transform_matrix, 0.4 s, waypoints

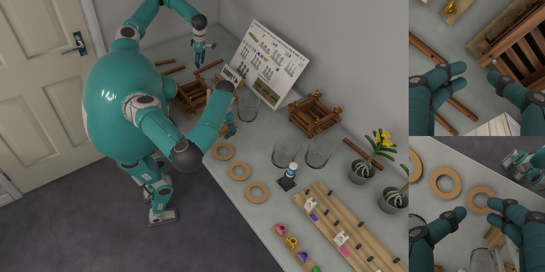R 305 -313 206, -1 -1 -100, -70 71 0, 25, tips 0 -22 146, 12 21 147, -12 20 146. L 368 210 152, -1 0 -100, -49 -87 0, 25, tips 0 22 145, 12 -21 146, -12 -21 146. Base. Camera -2 -1051 1178, 19 60 -78, 96 -29 1
right matrix: -0.713 -0.701 -0.006 0.305 -0.701 0.713 -0.009 -0.313 0.010 -0.003 -1.000 0.206; gripper: 0.025; thumb: 0.000 -0.022 0.146; index: 0.012 0.021 0.147; middle: -0.012 0.020 0.146
left matrix: 0.872 -0.489 -0.010 0.368 -0.489 -0.872 0.003 0.210 -0.010 0.002 -1.000 0.152; gripper: 0.025; thumb: 0.000 0.022 0.145; index: 0.012 -0.021 0.146; middle: -0.012 -0.021 0.146
base: 0.000 0.000 0.000

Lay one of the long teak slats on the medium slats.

right matrix: -0.713 -0.701 -0.006 0.305 -0.701 0.713 -0.010 -0.313 0.011 -0.003 -1.000 0.206; thumb: 0.000 -0.021 0.146; middle: -0.012 0.021 0.146
left matrix: 1.000 -0.016 -0.001 0.437 -0.016 -1.000 0.004 0.295 -0.001 -0.004 -1.000 0.146; thumb: 0.000 0.021 0.145; middle: -0.012 -0.020 0.146
